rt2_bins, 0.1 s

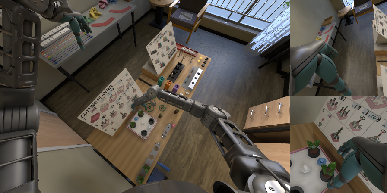R 443 -7 149, -28 2 -96, 17 98 -3, 83, tips 15 -2 125, 24 96 126, 6 96 125, -10 41 66. L 680 184 600, 0 0 -100, -98 18 0, 96, tips 15 12 123, 21 -106 124, 4 -106 125, -13 -107 122. Base. Head -10 66. Camera 219 -10 895, 40 -7 -91, -17 -99 0

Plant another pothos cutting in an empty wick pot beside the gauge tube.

0 125 128 135 128 129 127 33 128 128 128 128 128 128 128 128 128 128 128 128 128 128 128 128 128 128 0 128 128 128 128 128 128 128 128 128 128 128 128 128 128 128 128 128
